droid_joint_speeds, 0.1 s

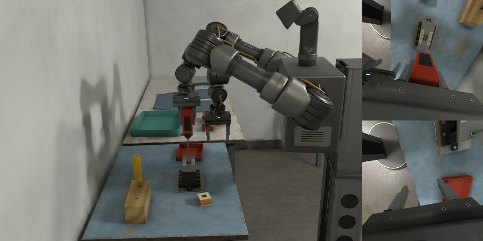R joints 118 14 -126 132 -52 3 -79, 385 -145 134, 0 0 -100, 99 16 0, 74. L joints 120 -8 -111 83 -68 32 101, 502 -42 248, 1 0 -100, 99 16 1, 42. Torso joints 716. Base. Camera 259 1355 749, 18 -93 -33, -98 -17 -5

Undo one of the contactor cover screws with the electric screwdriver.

[0.00, 0.00, 0.00, -0.01, 0.00, 0.00, -0.01, 0.33, 0.00, 0.00, 0.00, -0.01, 0.00, 0.00, -0.01, 0.71, 0.000, 0.000, 0.000, 0.00]
